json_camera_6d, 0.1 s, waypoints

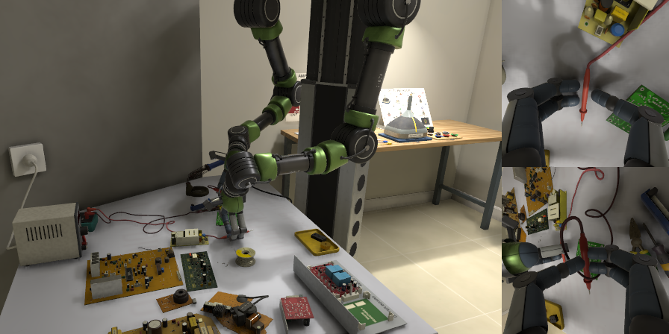R -87 88 1204, -29 91 -31, -25 24 94, 3, tips 0 -9 127, 12 10 130, -12 11 130. L -57 199 1107, -3 95 32, -45 -29 84, 14, tips 0 16 129, 12 -15 131, -12 -14 130. Base. Camera 543, 2 -95 -31
{"right": {"position": [-0.087, 0.088, 1.204], "rotation": [-0.924, -0.346, -0.161, -0.253, 0.239, 0.937], "gripper": 0.003, "thumb": [0.000, -0.009, 0.127], "index": [0.012, 0.010, 0.130], "middle": [-0.012, 0.011, 0.130]}, "left": {"position": [-0.057, 0.199, 1.107], "rotation": [-0.893, 0.120, -0.433, -0.449, -0.294, 0.844], "gripper": 0.014, "thumb": [0.000, 0.016, 0.129], "index": [0.012, -0.015, 0.131], "middle": [-0.012, -0.014, 0.130]}, "base": [0.000, 0.000, 0.000]}

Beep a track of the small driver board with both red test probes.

{"right": {"position": [-0.088, 0.087, 1.204], "rotation": [-0.924, -0.343, -0.167, -0.256, 0.235, 0.938], "gripper": 0.000, "thumb": [0.000, 0.005, 0.116], "index": [0.012, -0.003, 0.122], "middle": [-0.012, -0.003, 0.121]}, "left": {"position": [-0.056, 0.199, 1.107], "rotation": [-0.899, 0.113, -0.424, -0.437, -0.294, 0.850], "gripper": 0.009, "thumb": [0.000, 0.012, 0.129], "index": [0.012, -0.011, 0.131], "middle": [-0.012, -0.010, 0.130]}, "base": [0.000, 0.000, 0.000]}
